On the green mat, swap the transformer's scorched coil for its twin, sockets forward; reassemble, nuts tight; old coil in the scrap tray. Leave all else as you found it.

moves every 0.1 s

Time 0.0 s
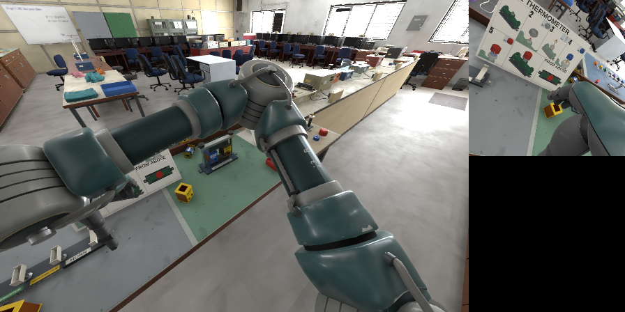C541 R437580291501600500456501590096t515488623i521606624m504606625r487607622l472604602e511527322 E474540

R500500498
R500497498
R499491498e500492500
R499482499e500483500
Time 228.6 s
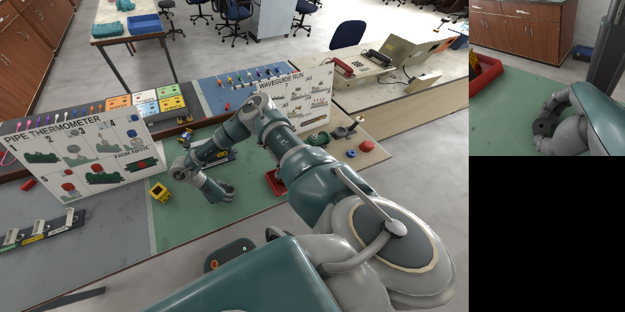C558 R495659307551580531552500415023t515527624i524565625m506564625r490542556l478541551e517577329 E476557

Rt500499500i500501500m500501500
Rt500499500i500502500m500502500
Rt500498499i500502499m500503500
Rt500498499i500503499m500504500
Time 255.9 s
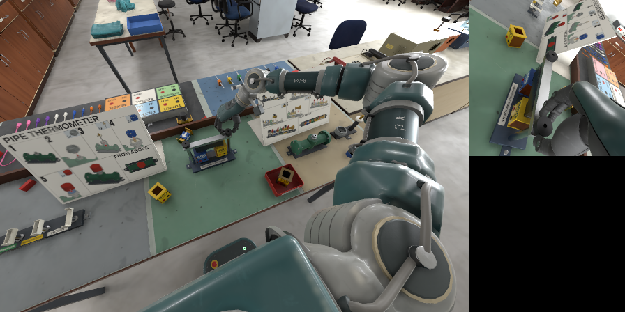C558 R493622355501600500403500477027t515526624i523568626m506568626r490543556l478541551e582549321 E476557

R500500498500443500500t500496500i500505500m500506499r500499502l501498502
R499499498500442500500i500504500m501506499r500498506l500498505
R499499498500442500500m501503499r500498504
R499499498500442500500r500497504
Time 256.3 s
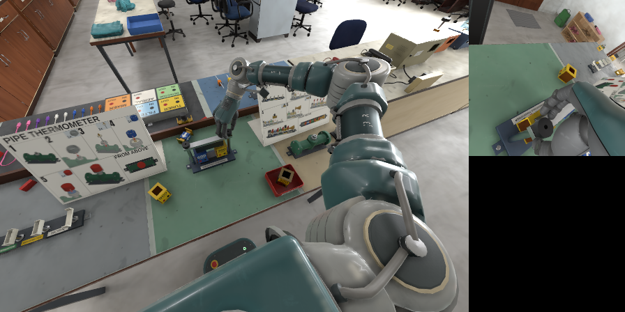C558 R493622355499600500449499414035t515522624i523572626m507573625r490541561l478539555e567554329 E476557

R499499498500441499500i500499500m500499500r500498504l501500502e447496516
R500499499501441499500l501500502
R500498500501442499500
R500499499501442499500r500501502l500500502
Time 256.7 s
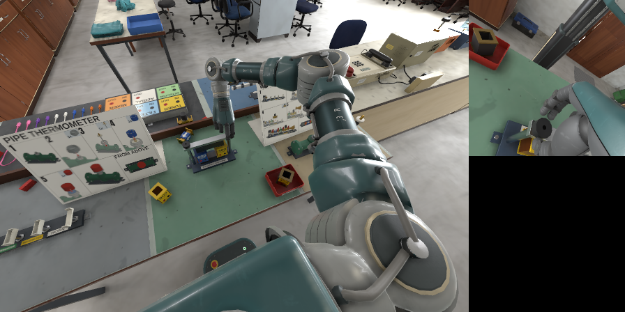C558 R493622355499600499526499403035t515522624i523571626m506572625r490539564l479539557e549553334 E476557

R500499499502442499500e469487503
R500499499502442499500l500500502e474477501
R500498499502442499500e479474500
R500499499501442499500
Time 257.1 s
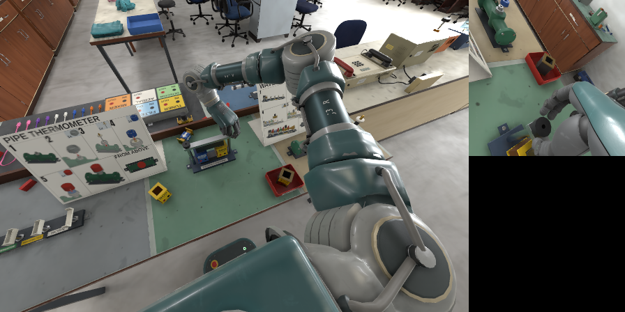C558 R493622355499600500588501452035t515522624i523571626m506572625r490540566l479539559e539546334 E476557

R500500499501442499500
R500499500500442499500e503484498
R499499499500442499500
R499499499500442500500
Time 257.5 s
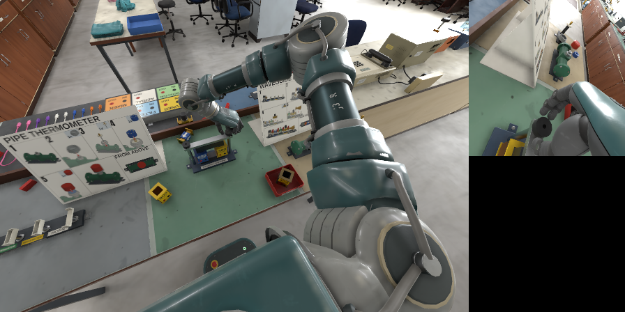C558 R493622355500600500595500531035t515522624i523571626m506572625r490540566l479539560e540539333 E476557

R499499498500443500500
R500499499501443500500
R499499499501443500500e542497492
R499500499500442500500e553509489
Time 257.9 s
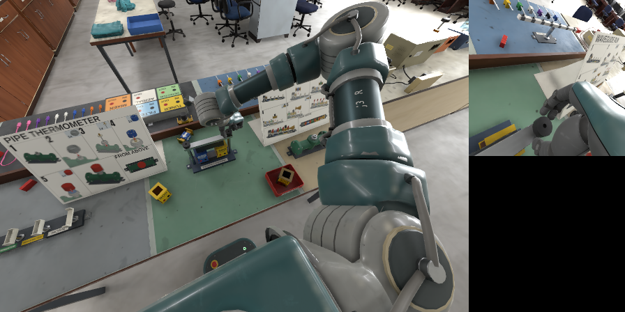C558 R493622355500600500544500590035t515522624i523571626m506572625r490540566l479539560e553535331 E476557

R500499499500442500500e560514484
R501500499501443500500e560518480
R500499499501443500500
R500499499501444500500
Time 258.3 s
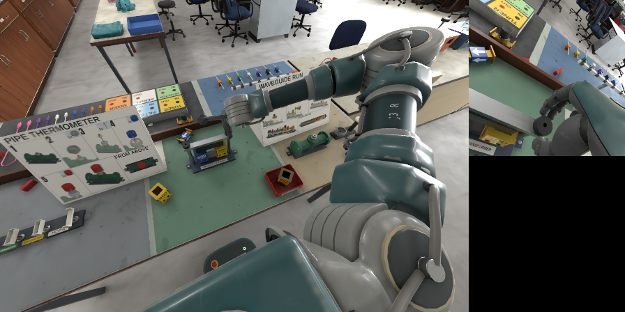C558 R493623355501600500466501594035t515522624i523571626m506572625r490540566l479539560e575541324 E476557

R500499500500450500500
R500500500500457500500
R499500500500463501500
R499499500500476501500
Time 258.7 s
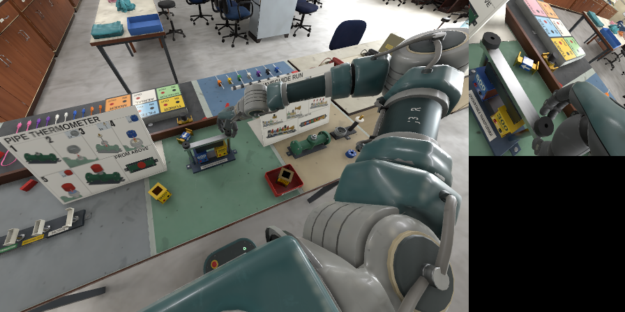C558 R492623355500600500420500560035t515522624i523571626m506572625r490540566l479539560e583539319 E476557

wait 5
R500500499
hold
R500500499
hold
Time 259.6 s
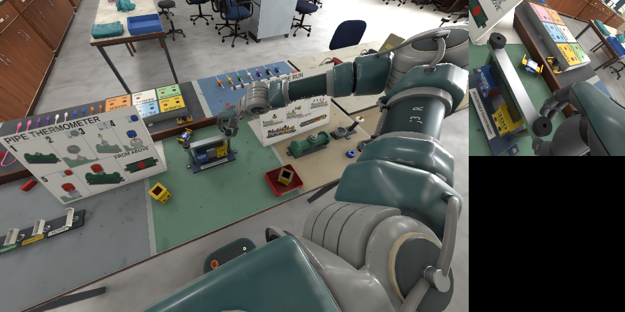C558 R493623355500600500418500558035t515522624i523571626m506572625r490540566l479539560e584538318 E476557

hold
Rt500502500i500496500m500498500
Rt500505500i500493500m500495500
hold
Rt500504500m500495500
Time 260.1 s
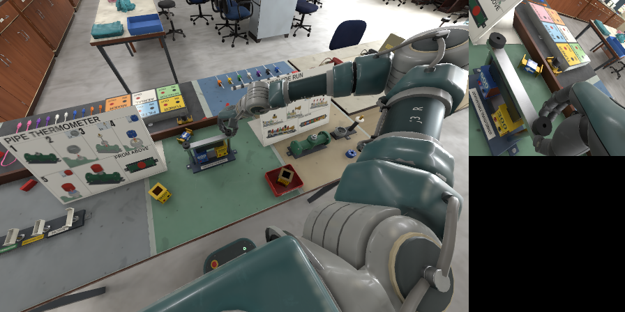C558 R493623356500600500418500558026t515526624i523567626m506568625r490540566l479539560e584538318 E476557

Rt500504500i500499499m500495500
Rt500499500m500495500
Rt500502500i500496499m500499500
Rt500508498i500492498m500497498r500500499l500500499
Rt501514496i499490498m500494497r500500497l501500497
Rt501514496
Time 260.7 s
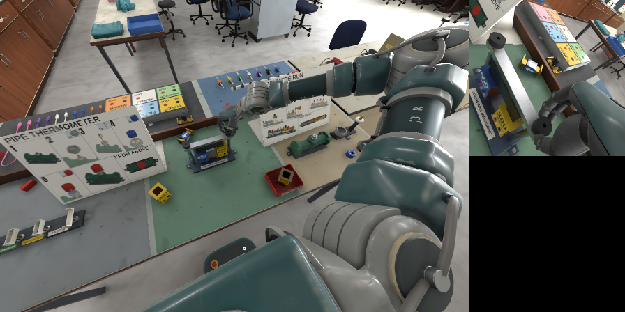C558 R493623355500600500418500558022t515528624i524566626m507565625r490540564l479539558e584538318 E476557

R499500498500501500500i498490498m499494498r500500497l501501497
R499500498500513500500r500500497l501500498e503514500
R500500498500528500500l500500498e504526501
R500500498500539500500t503515496i499490497m500494498r500500497l500500498e501532504
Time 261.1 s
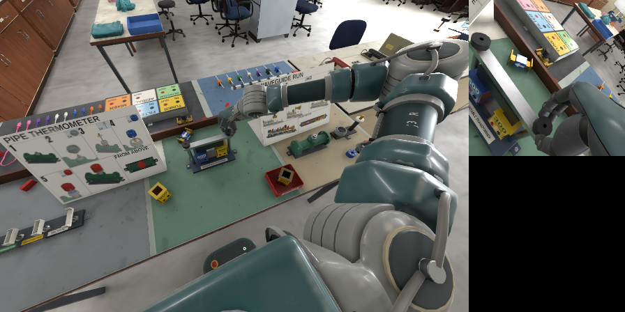C558 R493622355500600499434500575021t514529624i524565626m506564625r490540561l479540555e585543318 E476557

R500500499500547500500t504516496i499489497m500493498l500500498
R500500499501555500500r500501497l500501498
R499500499501559500500l500501498
R499500499500560500500e450501525
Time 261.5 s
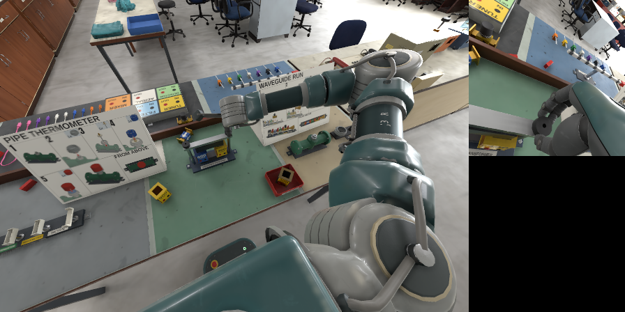C558 R493622356499600500503500600021t514528624i525565626m506563625r491541558l479541552e575549325 E476557

R499500499500560500500t503517495m500495498r499501499l500501499
R499500499500560499500e449502518
R499500498499560499500e450502514
R500500498499560500500t505517495r500501499l500501499e451489510
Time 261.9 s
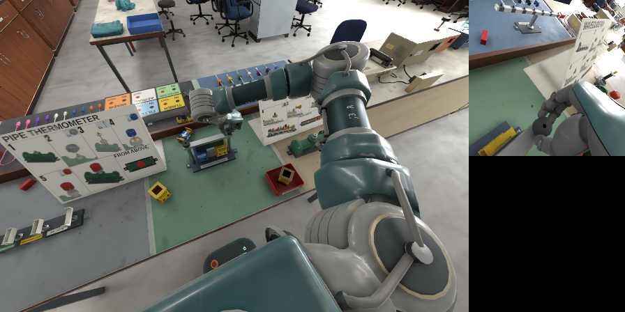C558 R493622355499600500576501565021t513528624i525564626m506563625r490541557l478541552e555550333 E476557

R500500499499560500500e454477506
R500500498500560500500e460481503
R500499499500561500500e472492501
R500499499499561500500
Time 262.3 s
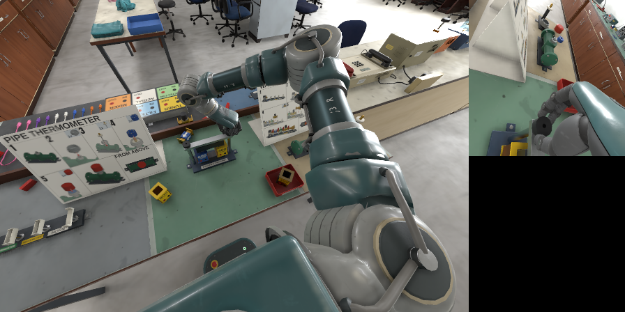C558 R493622355500600500599500488021t514528624i525564626m506563625r490542556l478542551e540543334 E476557

R501500499499560500500
R501500499500560501500
R501500499500560501500t506517495i497489496r500501500e510510500
R501500499500560501500
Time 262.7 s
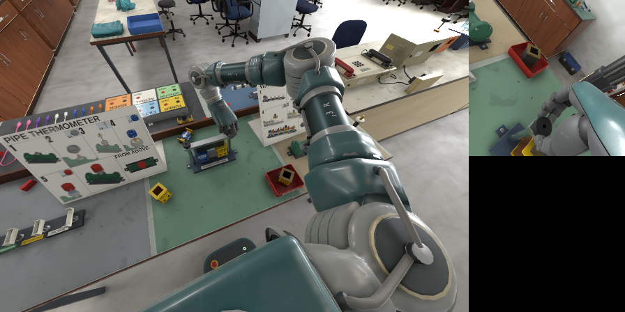C558 R493623355500600500558500419021t514528624i524564625m506563625r490543556l478542551e540549334 E476557

R501500499500560500500
R501500499500560500500
R502500499500560501500
R502499498501560501500
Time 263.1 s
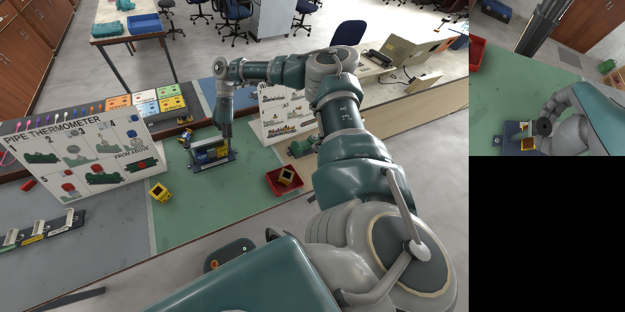C558 R493623355500600500480500402021t514528624i523564625m506563625r490543556l478542551e553551333 E476557

R502500498501560501500
R502500498500561501500
R502499498500561501500i499490497m500497499
R502499498501560501500
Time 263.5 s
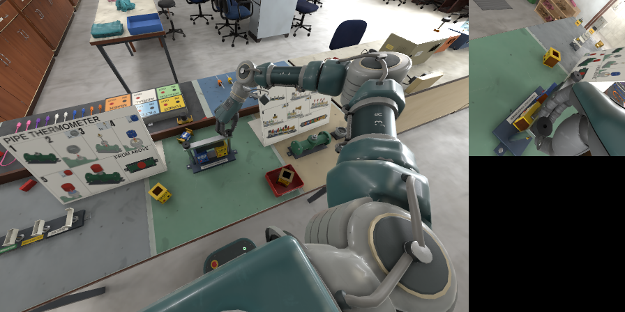C558 R493623355501600499414500449021t514528624i524565625m506564625r490543556l478542551e573551326 E476557

R501500498501554501500
R501500498501547501500t507516495i498488496m500494498
R500500498501540500500
R500499497501525500500
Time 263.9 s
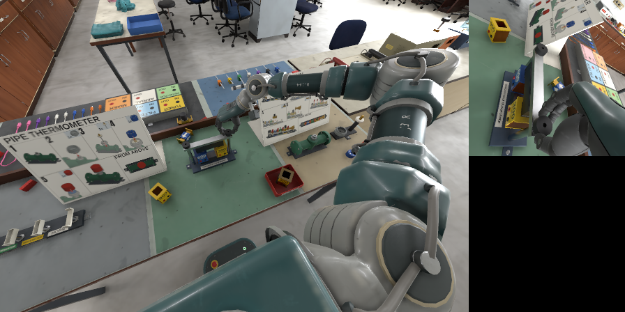C558 R493623356501600500400501508021t515529624i524566625m506564625r490543556l478542551e584546320 E476557

R500499497500511501500
hold
R500499497501500500500
hold
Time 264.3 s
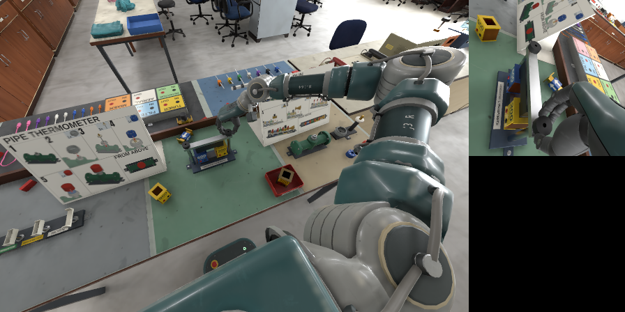C558 R493623355500600500401500513021t515529624i524566626m506564625r490543556l478542551e585545319 E476557

hold
hold
R500499497500497500500t503508498i499493498m500497499
R500499497500494500500t500499500i500499500m500499500
R500499497501489500500i500501500m500501500
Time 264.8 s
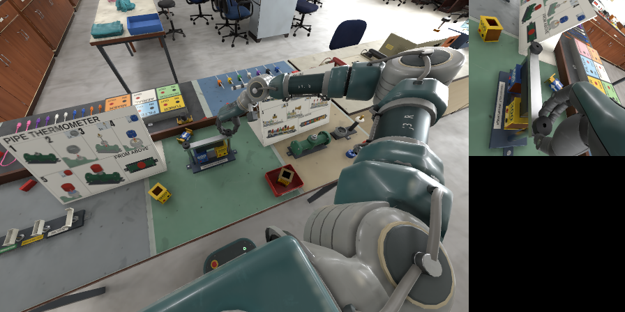C558 R493623355500600499400500510022t515528624i524566626m506564625r490543556l478542551e585546319 E476557

R500499497501481500500t500499500i500501500m500502500
R500499497501465500500t500498500i500502500m500503500
R500500498500451500500t500497500i500502500m500503500
R499500498500443500500t500495500i500504499m501505499r500498503l501498502
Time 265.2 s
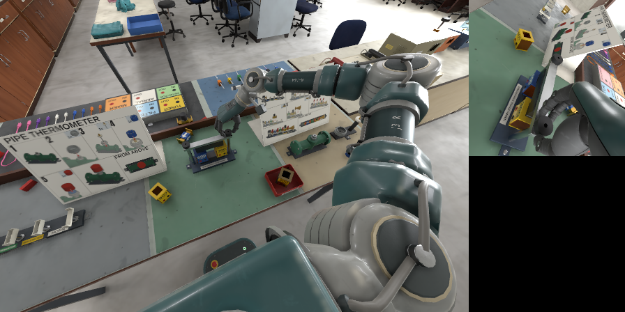C558 R493623356500600500406500467028t515526624i524569626m505569626r490543556l478542551e579550323 E476557

R499499498500442500500m501505499r500497504l500499502
R499498498500442500500i500502500m501503500r500498506l500499504
R499499498500442500500l500499503
R500500499501442499500r500500503l501498504
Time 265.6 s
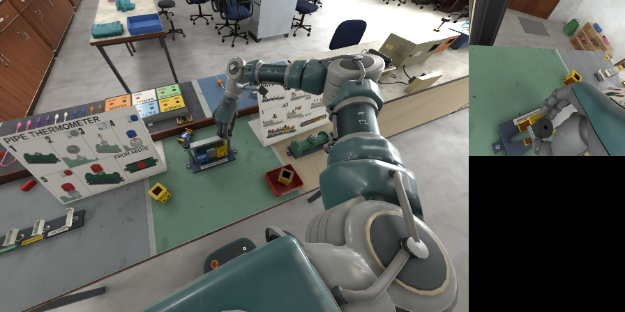C558 R493623355499600500458499409035t515523624i524572625m506573625r490540562l478541555e561553331 E476557

R500499499501442499500m500499500r500500502l501498503e451497512
R500499499501442499500r500500502l501499504
R500498499501441499500r500500502l500500502
R500499499501441499500r500500502e468489503
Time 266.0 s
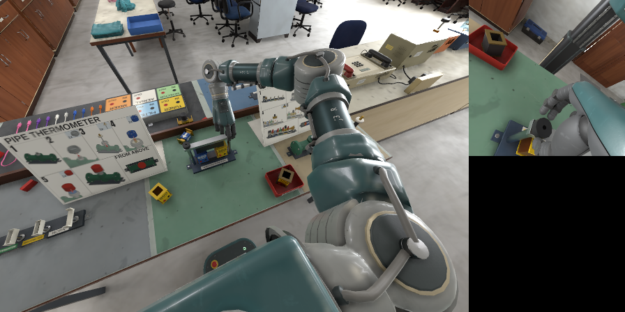C558 R493623355499600499536500407035t515522624i524572626m507572625r490540565l479539559e545553334 E476557

R500498500502442499500l500500501
R500499500502442499500e484484500
R500499499501442499500
R500499499500442499500
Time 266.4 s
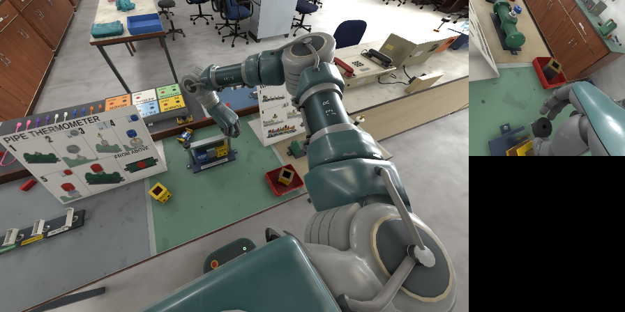C558 R493622355500600500592500462035t515522624i524572626m507572625r490540566l479539560e539546334 E476557

R499499499500443499500
R500499499501443500500e514483497
R499499499501442500500
R500499498500442500500
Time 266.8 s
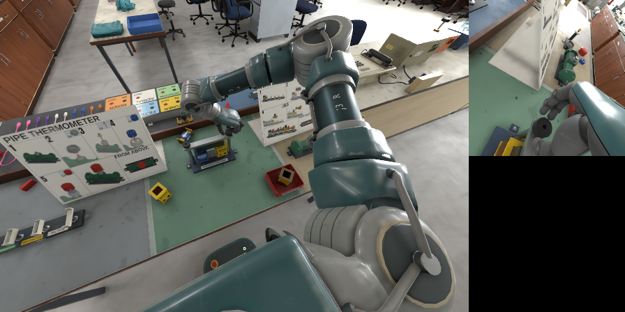C558 R493622356500600500592500540035t515522624i524572626m507572625r490540566l479539560e544539333 E476557

R499499498500443499500
R499499499500443500500
R499500499501443500500e551501488
R500500499501442500500e557509484
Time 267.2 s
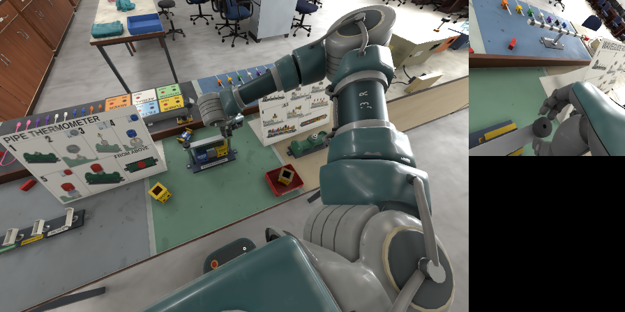C558 R493622355500600499535501594035t515522624i524572626m506572625r490540566l479539560e559536330 E476557

R501499499501442500500e561516479
R500499500500443500500
R500500499500444500500
R499499500500450500500
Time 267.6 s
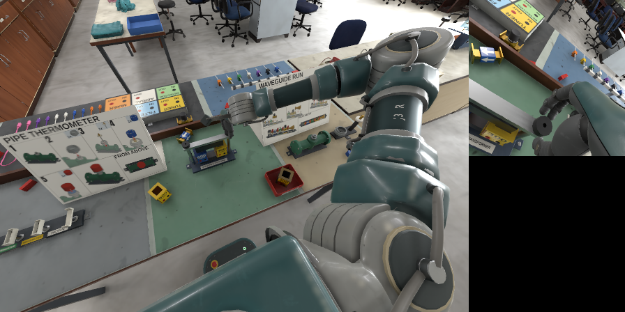C558 R493622355501600499457501590035t515522624i524572626m506572625r490540566l479539560e579540322 E476557

R500499500500457500500
R500499500500464501500e506488493
R500499500500477501500
R499499500501490501500
